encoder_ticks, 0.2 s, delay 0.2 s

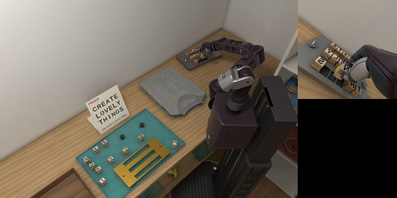R joints 78 138 -106 87 95 -21 7, 53 -701 80, 8 -13 -99, 53 -83 16, 6, tips 12 26 105, 13 52 106, 5 37 54, -8 34 49, -18 34 44. Torso joints 593. Base. Camera 384 696 1246, 1 -65 -76, -100 -3 1
2938,3622,841,3040,3130,1812,2126,6,12,26,105,13,52,106,5,37,54,-8,34,49,-18,34,44,593,0,0,2048

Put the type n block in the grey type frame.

2933,3602,779,3040,3049,1882,2233,0,14,36,102,14,44,103,5,37,54,-8,35,49,-18,34,44,593,0,0,2048
